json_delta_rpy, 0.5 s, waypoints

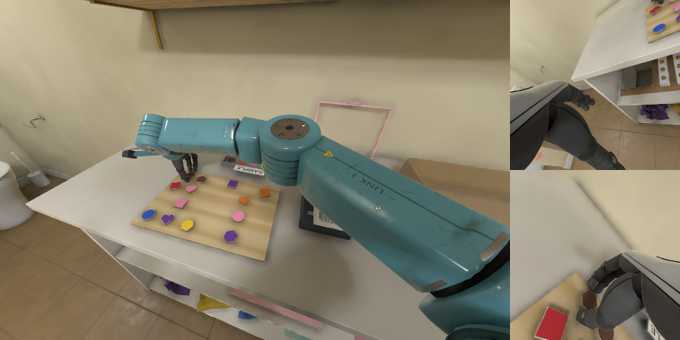R 707 -16 23, 2 -1 -100, 89 -46 2, 37, tips 15 20 124, 24 73 125, 6 73 125. L 418 363 84, 0 0 -100, -100 0 0, 96, tips 15 12 123, 21 -106 124, 4 -106 125. Base. Head -24 38. Camera 216 -35 381, 72 -32 -62, -41 -91 0

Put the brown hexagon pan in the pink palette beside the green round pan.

{"right": {"position": {"x": 0.1, "y": 0.1, "z": -0.5}, "rotation": {"roll": 0.0, "pitch": 0.1, "yaw": -0.8}, "grip": 0.12, "thumb": {"thumb_x": 0.0, "thumb_y": 8.4, "thumb_z": 0.1}, "index": {"index_x": 0.1, "index_y": -9.6, "index_z": 0.1}, "middle": {"middle_x": 0.0, "middle_y": -9.6, "middle_z": 0.1}}, "left": {"position": {"x": 0.2, "y": 0.1, "z": -0.3}, "rotation": {"roll": 0.1, "pitch": 0.1, "yaw": 0.0}}, "base": {"forward": 0.1, "left": -0.3, "turn_left": 0.1}, "head": {"pan": 0.2, "tilt": -0.1}}
